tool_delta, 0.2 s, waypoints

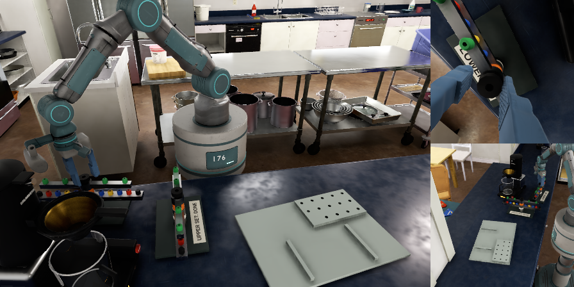R -447 576 732, 0 100 0, -70 0 -71, 45. Base. Camera 720, -1 52 86, 100 1 0

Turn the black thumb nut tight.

R500486440500500501540 B501501500
